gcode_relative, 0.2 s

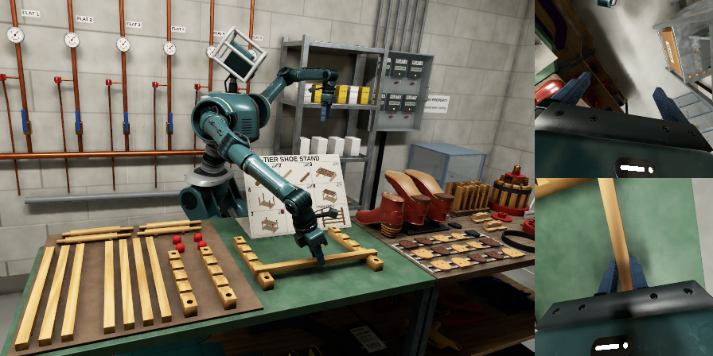R 579 -518 42, 32 29 -90, 67 -74 0, 21. L 390 334 363, 0 0 -100, 0 100 0, 110. Base. Camera 738 -1516 578, -31 91 -28, 94 34 7

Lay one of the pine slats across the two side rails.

T1 G91 G1 X-0.1 Y0.4 Z-8.5 A0.0 B0.0 C0.0 S0.4
